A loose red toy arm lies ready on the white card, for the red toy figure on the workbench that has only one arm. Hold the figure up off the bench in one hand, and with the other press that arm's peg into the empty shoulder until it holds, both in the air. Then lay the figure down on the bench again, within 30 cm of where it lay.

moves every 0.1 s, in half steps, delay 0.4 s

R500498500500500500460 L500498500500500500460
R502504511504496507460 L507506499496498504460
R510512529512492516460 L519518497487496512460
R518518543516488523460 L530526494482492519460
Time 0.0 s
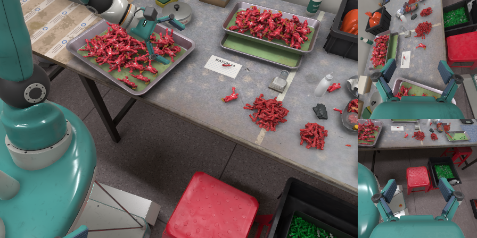C557 R472611258552558562581489443096e387529217 L494625391579561493460544420096e420528369

R522520548519486526460 L536532495480490523460
R519520548519486526471 L539532492483488523472
R517520549519486526500 L540532493485484522500
R517520549519486526500 L541532492486480521500
R517522549520486528500 L544534492489478521500
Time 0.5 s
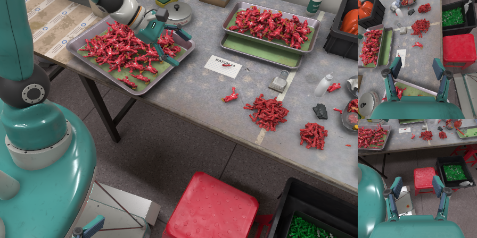C557 R474614265540559571586504448064e396531216 L499629390573567490459531414067e423530372

R517520549520486528500 L546534491492476518500
R519520548520486528500 L547534492494474517500
R519520548519486526500 L547534492495472513500
R519520548519486526500 L546532494498470510500
R516516545519488524500 L537530493500472508500
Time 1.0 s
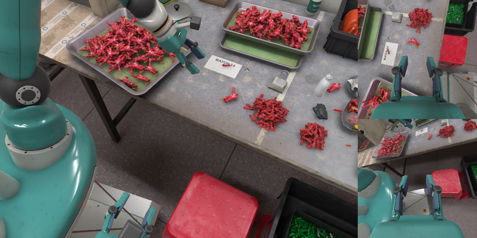C557 R479620278515552584586535463042e418538217 L511639388560580492470513405046e433534378

R514514536516490521500 L531522496498476504500
R511512533513492518500 L527518497500478500500
R512514535515492519500 L527520497502476496500
R516516542516488523500 L533526497503472494500
R519518548519486526500 L536530497500468494500
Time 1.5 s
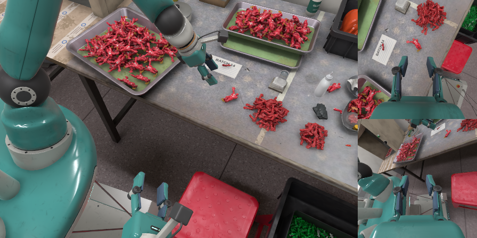C557 R484626290492538592578560482042e438551222 L522649385551586503494508401046e447541379

R520520549520486528500 L535532500499468493500
R519520548520488528500 L530532503499468490500
R518518546519488526500 L525532501499470487500
R519518548519488526500 L524532503499472487500
R519518548520486528500 L521532505498472486500
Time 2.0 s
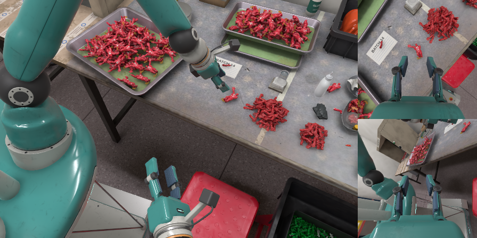C557 R489630301476521595564576500042e451566230 L531656385551584517519508402046e458548378

R516518545519488526500 L518530505498474486500
R515514538516490521500 L513528505498480489500
R510508526512494513500 L507520505499488493500
R502502511505498506500
hold
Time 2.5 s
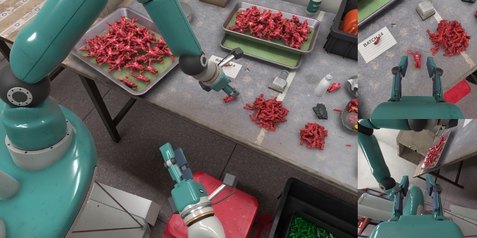C557 R494636314461496592541588522042e462591243 L538666386554579530545503411046e469557376

hold
hold
hold
hold
L499496499499500499500
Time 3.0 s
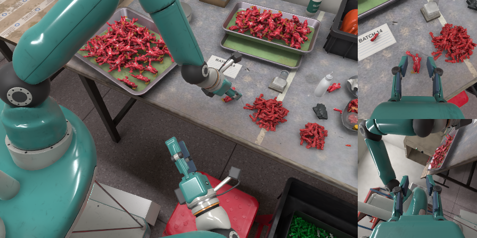C557 R496638318458486590533590529042e464604250 L539670386555576534552501414046e473562376

hold
L499498501
hold
hold
hold
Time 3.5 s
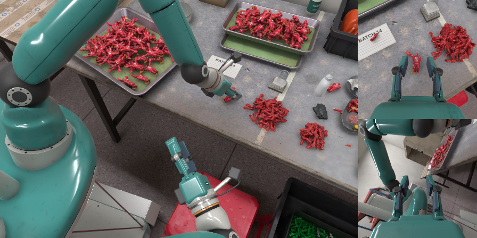C557 R496638318458486590533590529042e464604250 L539670386555576533551500414046e473562376

R497496500 L500496500
hold
hold
L497496500
hold
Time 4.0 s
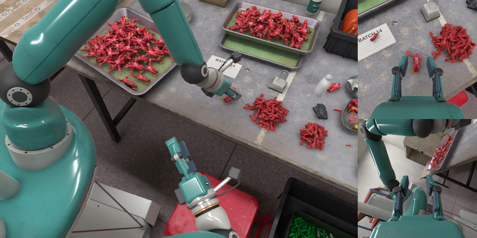C557 R496638318458487590533590529042e464604250 L539670386555576533551500414046e473562376

L500498500
L503506503
L505516506
L508522506
L508524506
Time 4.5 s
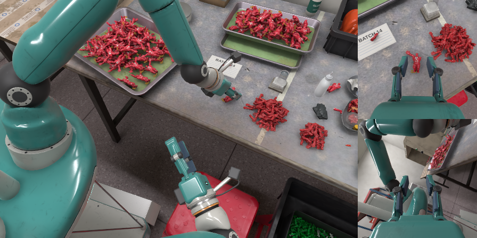C557 R496638318458487590533590529042e464603249 L539669386555576533551500414046e473562376

L508520506
L505516506
L504510504
L501506501
hold
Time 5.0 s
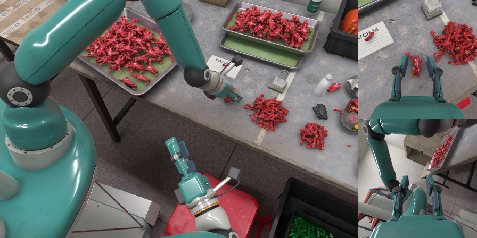C557 R496638318458487590533590529042e464603249 L541675388555577533551500414046e475566376

hold
L500498500500500500460
L500498500500500500460
L499496501500500500460
L499496501500500500460
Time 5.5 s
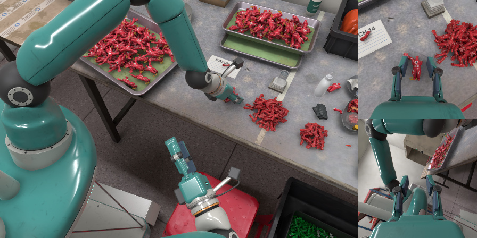C557 R496638318458487590533590529042e464603249 L542677388555576533551500414046e477569377

L499498501500500500468
L500498500
hold
hold
L496474496499502501500
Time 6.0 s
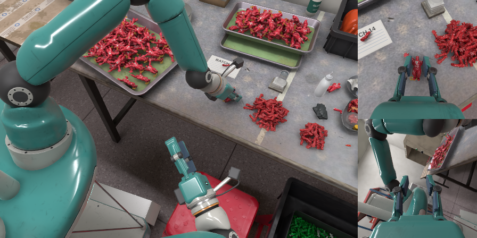C557 R496638318458487590533590529042e464603249 L542677388555577533551500414026e477569377

L490450492496506501500
L481432482488516505500
L471428475481524512500
L463430466477528513500
L458434457476530509500
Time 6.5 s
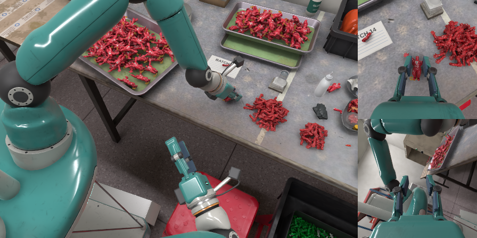C557 R496638318458487590533590529042e464603249 L542674388555577532550500414026e476568377

L454438450476530506500
L450444448474530504500
L449448447473530503500
L447450445473530500500
L449454441472530496500
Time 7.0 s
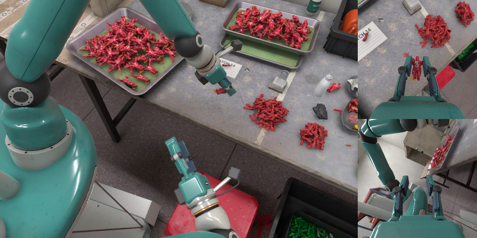C557 R496638318458486590533590529042e464604249 L533657379553584505530487406026e461551378

L449458441471528494500
L452460441471526494500
L453464440471526494500
L456468440469524493500
L459472443468522491500
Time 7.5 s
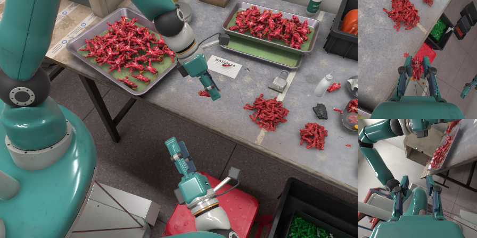C557 R496638318458486590533590529042e464604249 L520644364550581471504464407026e447540377

L462476446467520490500
L466478447467518490500
L473482449464516490500
L475486452464514490500
L481490455464512490500
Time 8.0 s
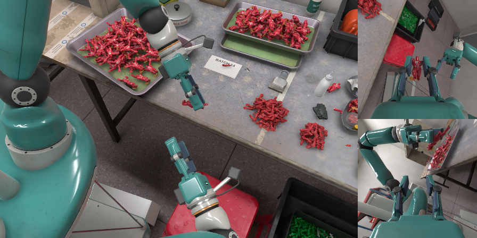C557 R496638318458487590533590529042e464603249 L508635348546566440482441422026e441537378

L486492458465510491500
L491496460473508494500
L493500463483508499500
L495500477492506500500
hold
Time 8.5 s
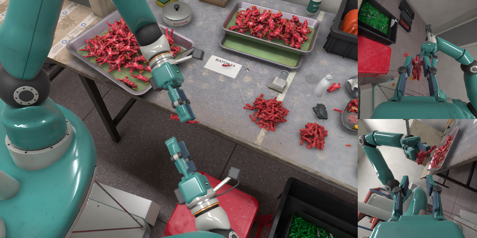C557 R496638318458487590533590529042e464603249 L502632335541538417467422448026e447543382

L499498501
hold
hold
hold
hold
